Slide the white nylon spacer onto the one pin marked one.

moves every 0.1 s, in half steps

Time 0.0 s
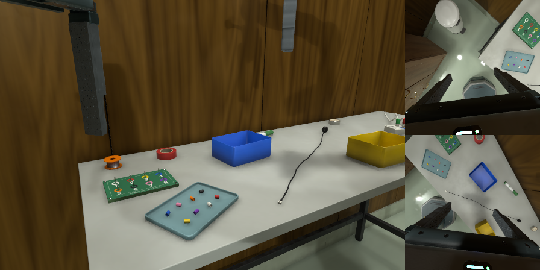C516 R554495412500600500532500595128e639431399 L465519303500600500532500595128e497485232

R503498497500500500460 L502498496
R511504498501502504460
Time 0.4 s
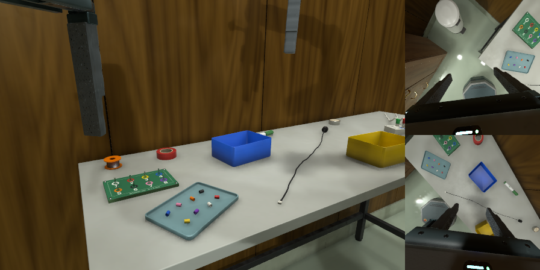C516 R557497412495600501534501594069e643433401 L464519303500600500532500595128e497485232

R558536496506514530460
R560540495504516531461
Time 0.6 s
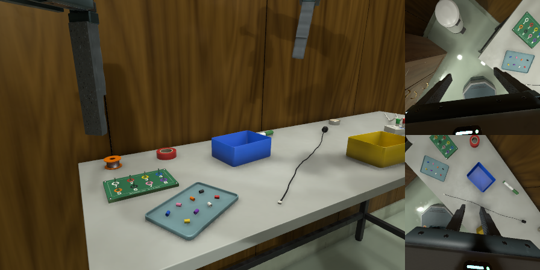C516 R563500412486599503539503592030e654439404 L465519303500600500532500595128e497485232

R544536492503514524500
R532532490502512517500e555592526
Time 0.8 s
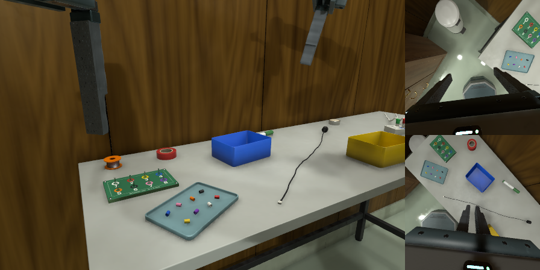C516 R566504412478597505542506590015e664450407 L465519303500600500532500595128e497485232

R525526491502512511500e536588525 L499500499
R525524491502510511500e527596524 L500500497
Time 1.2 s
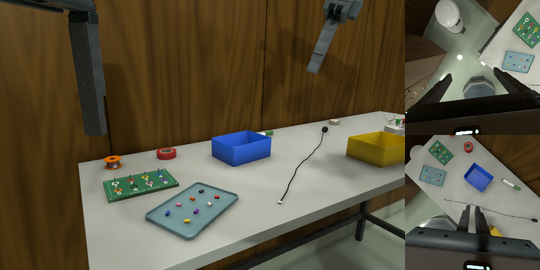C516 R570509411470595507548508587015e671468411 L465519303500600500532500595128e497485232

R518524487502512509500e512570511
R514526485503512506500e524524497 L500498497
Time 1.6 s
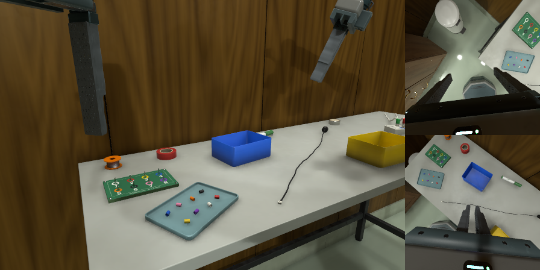C516 R572513408467594511554509584015e675475411 L465519303500600500532500595128e497485232

R514526485501512507500e538464477
R511530482501514507500e528480483
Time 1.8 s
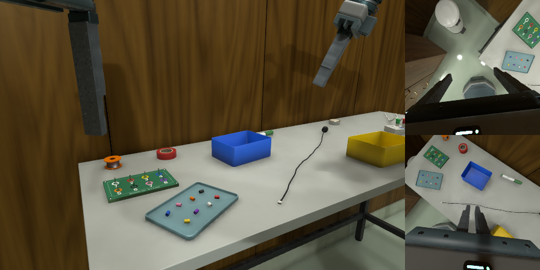C516 R573516407465593513557510582015e679471409 L465519303500600500532500595128e497485232

R495548464504522507500e493520507
R477566445505530506500
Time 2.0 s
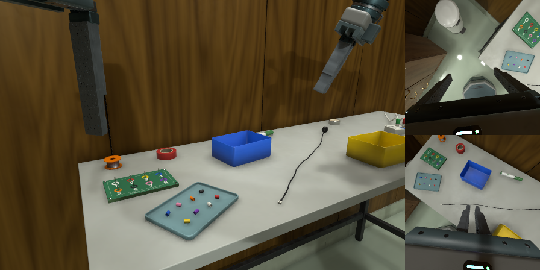C516 R574519405464592515561510579015e680471408 L465519303500600500532500595128e497485232

R466562444506528503500
R466546456503522500500
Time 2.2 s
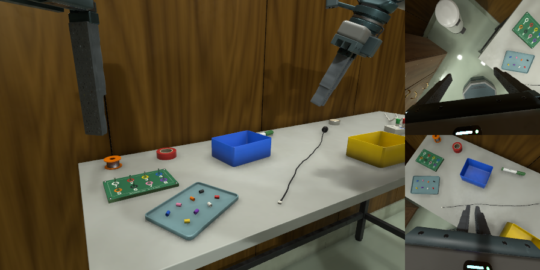C516 R570526400465591520568510573015e673479412 L465519303500600500532500595128e497485232

R469530466501518499500e372662543
R469526469503516497500e371646530
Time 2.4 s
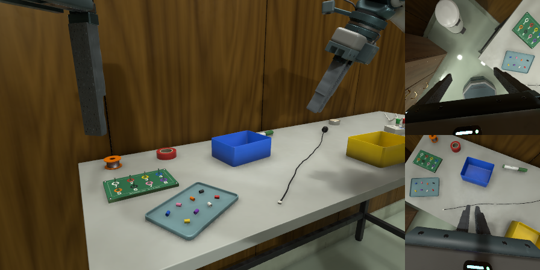C516 R567530397467591523573509568015e663492416 L465519303500600500532500595128e497485232

R465524467504514499500e370614514
R453526459504514496500e361586507
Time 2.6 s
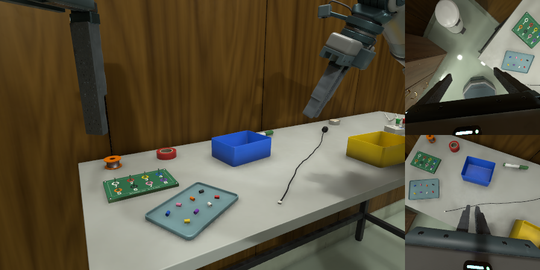C516 R563532394468591526576508565015e652503418 L465519303500600500532500595128e497485232

R442528453506516495500e349564499
R432528448506518495500e354526497
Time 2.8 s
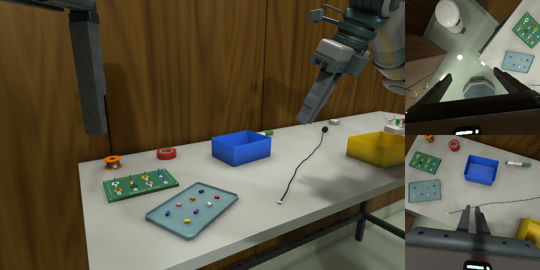C516 R559534391471591528578506562015e639509418 L465519303500600500532500595128e497485232

R428526447507518496500e369490495
R425524446506516497500e376468488
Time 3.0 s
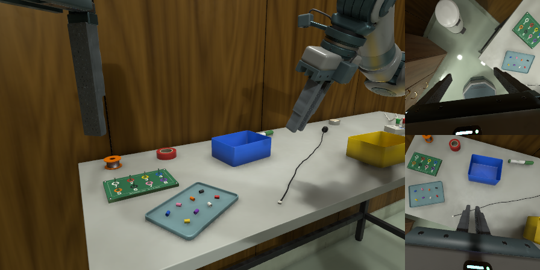C516 R551537385474591532583503556015e627510418 L465519303500600500532500595128e497485232

R417524443506516497500e369466480
R406526437506516497500e361466471
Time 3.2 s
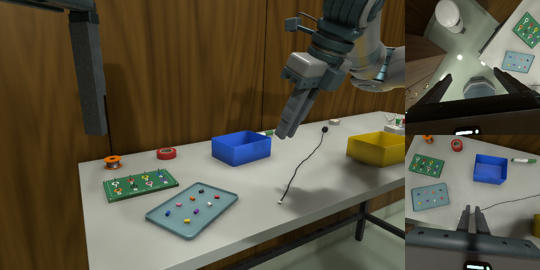C516 R543540380477591535585501552015e615506416 L465519303500600500532500595128e497485232

R397526434507516499500e358470461
R392524433507516502500e361474450
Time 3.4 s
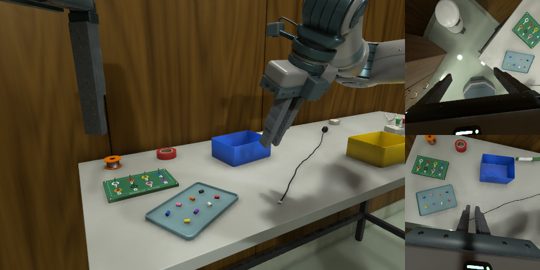C516 R536542376479590538587500548015e602503413 L465519303500600500532500595128e497485232

R392522433507516502500e363482440
R390520435506514503500e373492434
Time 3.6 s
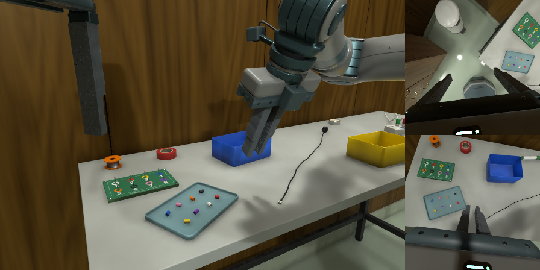C516 R524545368482589542591499543015e589501408 L465519303500600500532500595128e497485232

R398518441506512503500e390500435
R411514449504510504500e412494442
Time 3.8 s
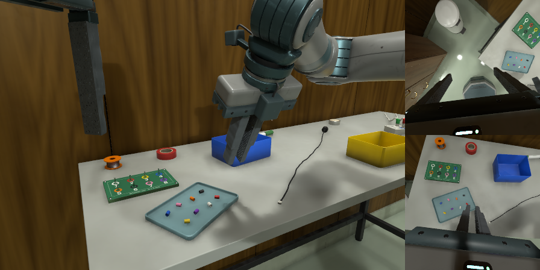C516 R514546363483588544592499539015e579501402 L465519303500600500532500595128e497485232

R435512461503508503500e436486456
R455506471501506504500e459480470
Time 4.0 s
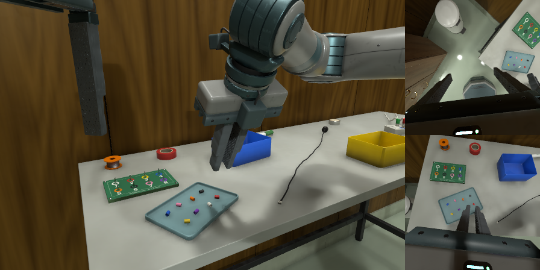C516 R508547360483588545593499536015e572499397 L465519303500600500532500595128e497485232

R474502483e477486483
hold
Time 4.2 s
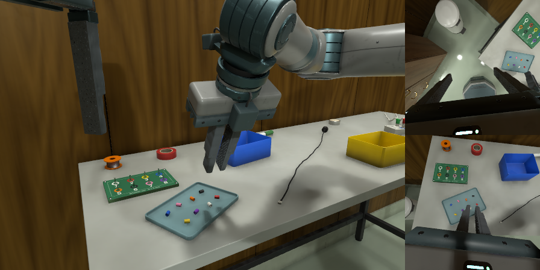C516 R506547359483587546594500535015e569497395 L465519303500600500532500595128e497485232

hold
hold
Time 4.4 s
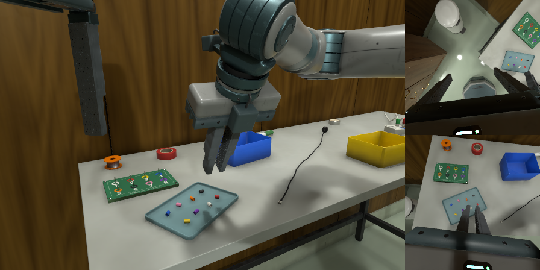C516 R506548359483587545594500535015e569497395 L465519303500600500532500595128e497486232

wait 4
R503496497
hold
hold
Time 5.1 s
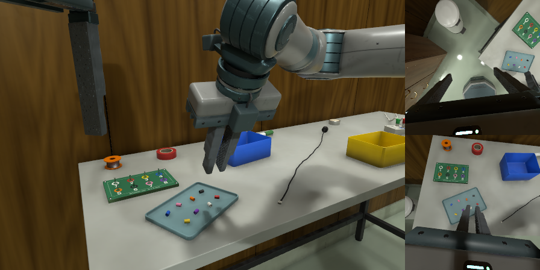C516 R506547359483587545593500536015e569497395 L465519303500600500532500595128e497485232

hold
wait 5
R499510499510498505500e494490497
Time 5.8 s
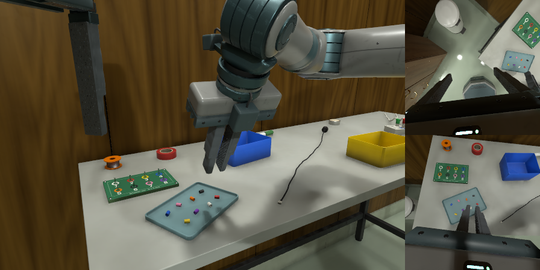C516 R506547359483587545593500536015e569497395 L465519303500600500532500595128e497485232

R499522501521496508500e486482491
R497534506530494513500e480482483
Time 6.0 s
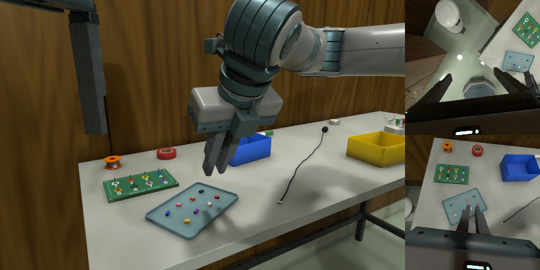C516 R506549359480585550593500537015e568496394 L465519303500600500532500595128e497486232

R495536507535492515500e474484477
R497540508535492515500e472488474
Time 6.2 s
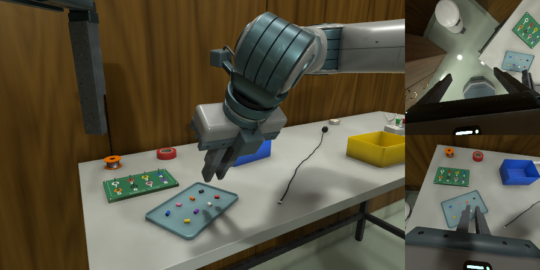C516 R505553360475578558592501539015e566494393 L465519303500600500532500595128e497485232

R497540506535492515500e465490467
R497534506532492514500e466484468
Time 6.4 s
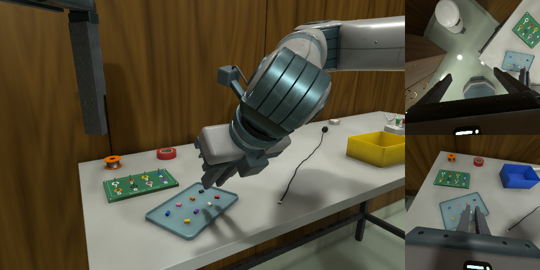C516 R505557361471570565591500541015e564493390 L465519303500600500532500595128e497485232

R498528504526494511500e465482464
R500520503518496508500e472484469
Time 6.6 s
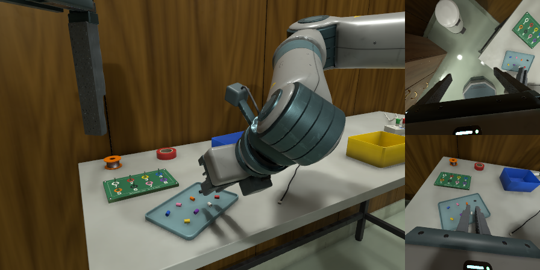C516 R504560361466562570590500543015e561491387 L465519303500600500532500595128e497485232

R501514501512498505500e479490476
Re489496488
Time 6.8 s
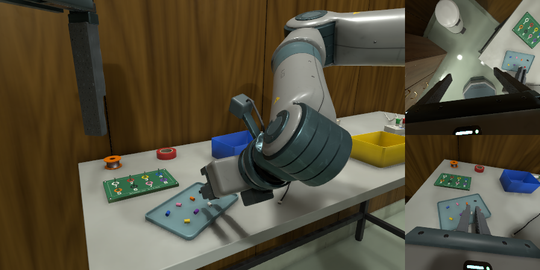C516 R504562362464559573590500544015e559490385 L465519303500600500532500595128e497486232

hold
R501498499
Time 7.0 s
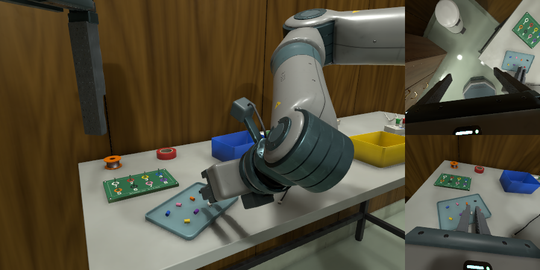C516 R504562362464558573590500544015e558489384 L465519303500600500532500595128e497485232

hold
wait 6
R500510503501498501500e496490496
